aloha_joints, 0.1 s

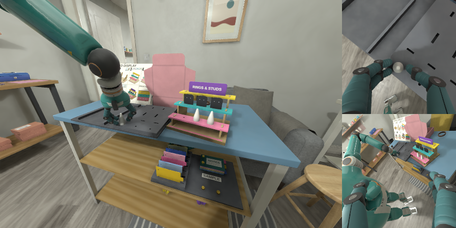R joints 70 62 -13 111 125 -82 97, 382 -94 411, -8 83 -55, 88 -20 -43, 126, tips 0 -75 146, 12 74 147, -12 74 147. L joints 83 106 -108 130 -133 62 33, 322 511 45, 21 41 -89, 88 -47 -1, 29, tips 0 23 146, 12 -22 146, -12 -23 146. Torso joints 467. Base. Head 46 23. Camera 172 66 251, 64 66 -40, 72 -70 0
[1.444, 1.854, -1.892, 2.276, -2.327, 1.087, 0.578, 0.23, 0.000, 0.023, 0.146, 0.012, -0.022, 0.146, -0.012, -0.023, 0.146, 1.228, 1.075, -0.228, 1.938, 2.174, -1.430, 1.686, 1.00, 0.000, -0.075, 0.146, 0.012, 0.074, 0.147, -0.012, 0.074, 0.147, 0.467, 0.000, 0.000, 0.000, 0.800, 0.409]

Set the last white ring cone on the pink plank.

[1.444, 1.855, -1.891, 2.277, -2.327, 1.087, 0.577, 0.16, 0.000, 0.018, 0.146, 0.012, -0.018, 0.146, -0.012, -0.019, 0.146, 1.228, 1.075, -0.228, 1.939, 2.174, -1.430, 1.686, 1.00, 0.000, -0.075, 0.146, 0.012, 0.074, 0.147, -0.012, 0.074, 0.147, 0.467, 0.000, 0.000, 0.000, 0.800, 0.409]
